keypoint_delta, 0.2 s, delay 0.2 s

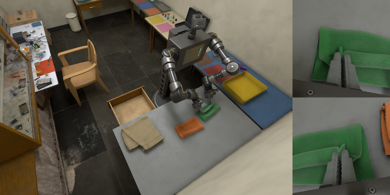R 564 1226 678, 54 66 -52, -75 10 -66, 4. L 695 1226 779, 35 67 -65, -85 -6 -52, 4. Base. Camera 2038, 1 83 56, 100 -1 0

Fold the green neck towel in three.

R499499501525497520477503478 L500500500473498483527502516 B500500500
